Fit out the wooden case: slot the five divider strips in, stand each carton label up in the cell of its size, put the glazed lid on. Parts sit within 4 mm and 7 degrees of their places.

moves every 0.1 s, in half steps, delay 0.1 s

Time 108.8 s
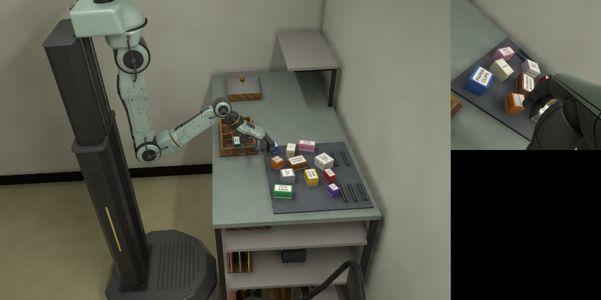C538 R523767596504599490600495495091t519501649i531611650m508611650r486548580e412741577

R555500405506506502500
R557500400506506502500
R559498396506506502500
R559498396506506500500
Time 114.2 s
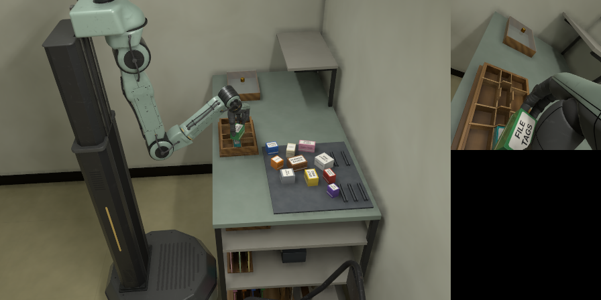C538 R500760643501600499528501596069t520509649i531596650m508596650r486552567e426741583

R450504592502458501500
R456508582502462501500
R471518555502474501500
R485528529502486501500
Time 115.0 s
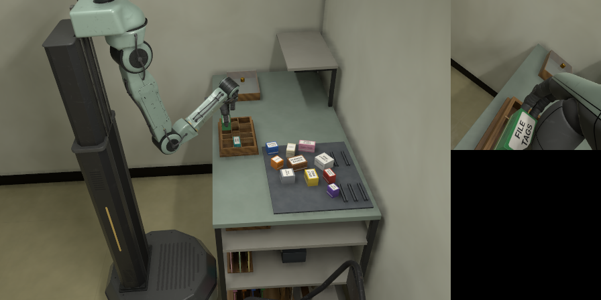C538 R489765664500600500494500600069t520509649i531596650m508596650r486552567e430740589

hold
R500500500
hold
R497500501501498496500
R497498501502498494500
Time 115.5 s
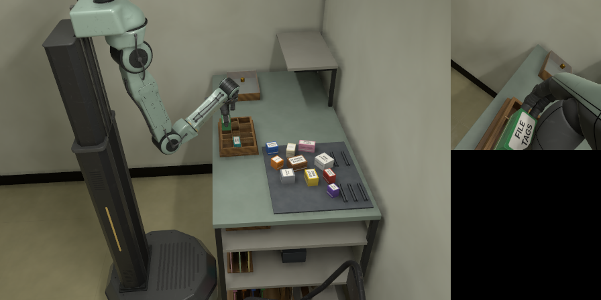C538 R489765664500600500494500600069t520509649i531596650m508596650r486552567e430740588

R497498501501498496500
R497500501501498496500
R500508500
R500514500
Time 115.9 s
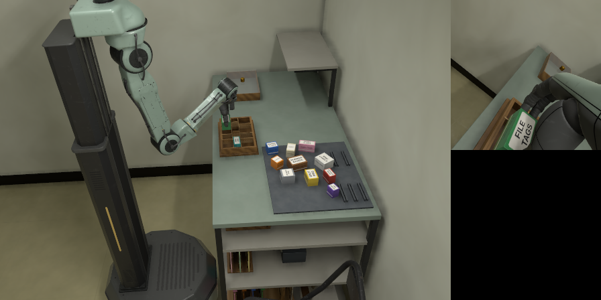C538 R489765665504600502493499600069t520509649i531596650m508596650r486552567e429740588

R500518500
R500522500
R500530500
R500536500
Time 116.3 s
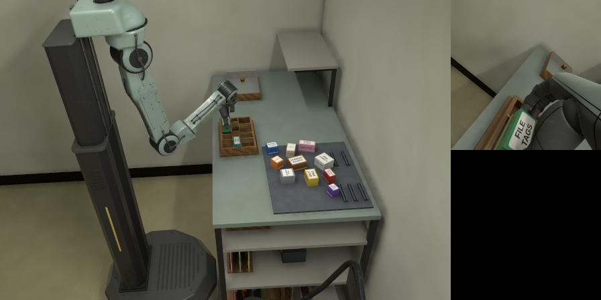C538 R489770665504600501493499600069t520509649i531596650m508596650r486552567e427740587

R500532500
R500524500
R500512500
hold
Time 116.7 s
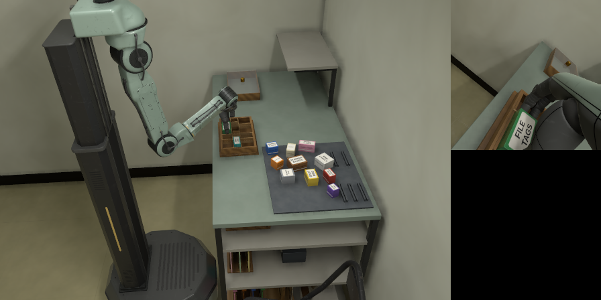C538 R489776665504600501493499600069t520509649i531596650m508596650r486552567e426740586

hold
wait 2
R500502500t500504500i500498500m500498500
Rt501500500i500499500m500499500
R498502499t500499500i500501500m500501500
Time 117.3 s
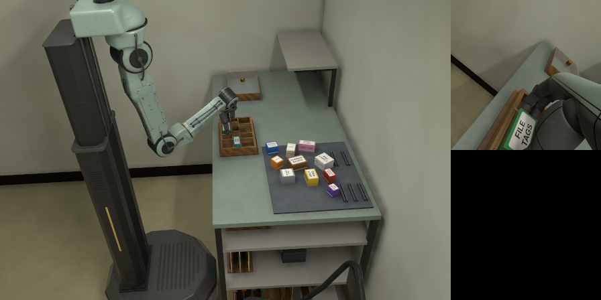C538 R489777665504600502493499600070t520508649i531597650m508596650r486552567e426740586

hold
R500500500t500499500i500502500m500502500
R500496500i500502500
R500480500t500495500i500505500m500505500r500500501
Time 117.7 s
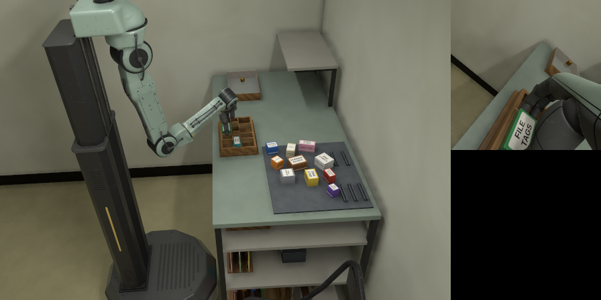C538 R489777665504600502493499600073t520506649i531598650m508598650r486552567e426740586

R505462498500502500500t500492500i500511500m500511500r500498505
R528458489500516500500t500491500i500512500m500513500r500499506
R555466480499532502500t500495500r500499506
R579480472499544502500t500499500r500499506
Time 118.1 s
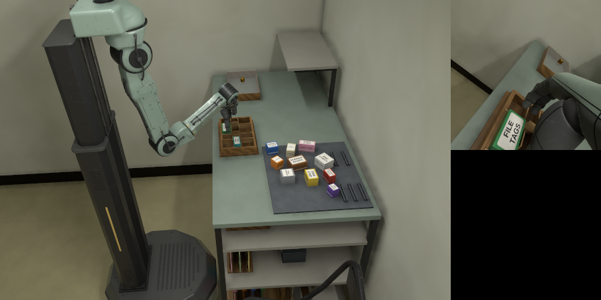C538 R495769662503600501505499600094t520497649i531611650m508611650r486551573e429740587

R594492467499552502500t500502500r500498505
R598500462499556502500t500503500r500498504
R600500463498558499500r500499503
R597498464499558497500
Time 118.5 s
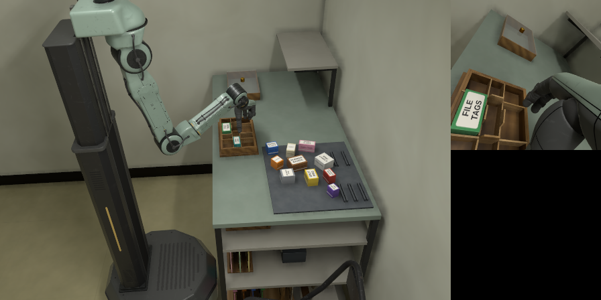C538 R513768655501600500540499592093t520500649i531612650m508612650r486548579e432739587

R599498465501558498500
R600500463500558500500
R600498463498558499500
R597498464499556497500
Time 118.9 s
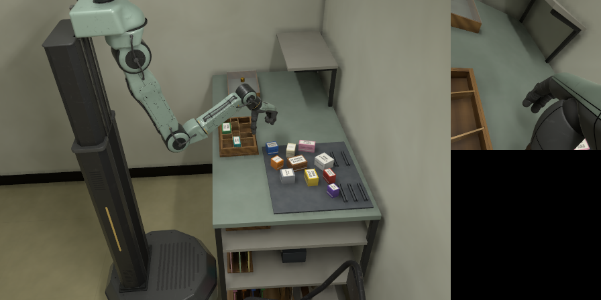C538 R535767647500600500576500565092t520500649i531612650m508612650r486548580e440738589

R597498464499556497500
R600498463501558498500
R599498465501558498500
R599500465499558497500
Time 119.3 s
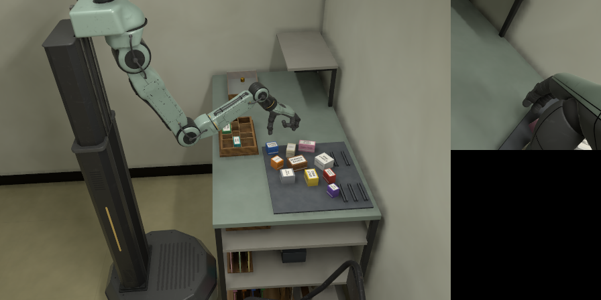C538 R556767638500600500596500527092t520500649i531612650m508612650r486548580e451734593

R597500464499556497500
R589504468501552498500
R577510471501544498500
R550520481498530499500
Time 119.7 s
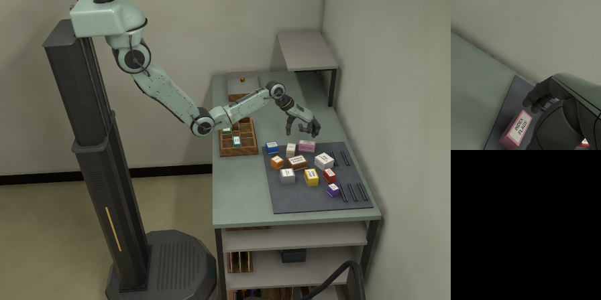C538 R579768630499600501598501483092t520500649i531612650m508612650r486548580e469724599

R524528492498516499500
R507522498
hold
hold
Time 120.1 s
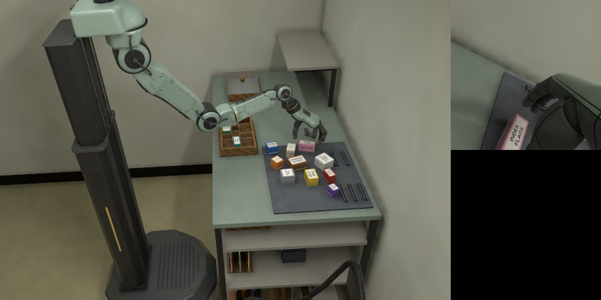C538 R582772628499600500597501475092t520500649i531612650m508612650r486548580e472721600

hold
hold
R500514500t499503500i500498500m500497500
R500528500t499504500i500496500m500495500
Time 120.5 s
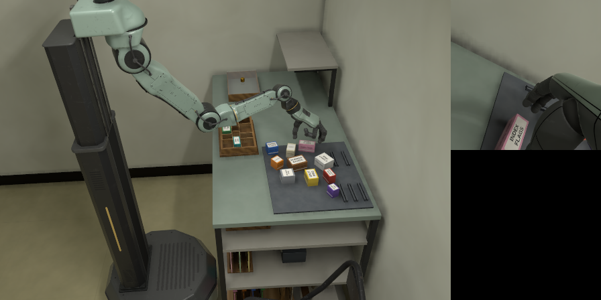C538 R582772628500600500597500476092t520500649i531612650m508612650r486548580e472722600

R500530500
R500526500t500504500i500496500m500495500
R500516500t500504500i500496500m500495500
Rt500504500i500496500m500495500
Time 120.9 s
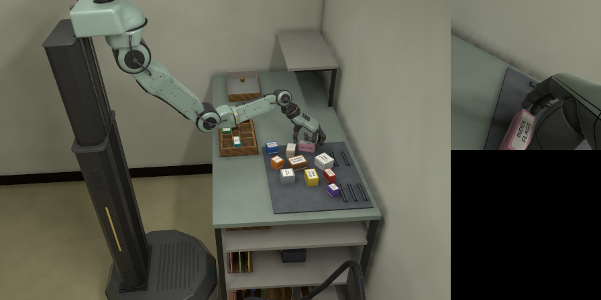C538 R582779628500600500597500476082t519505649i531607650m508606650r486548580e471722600

Rt500504500i500496500m500495500
Rt500504500i500496500m500495500
Rt500504500i500496500m500495500
Rt500504500i500496500m500495500
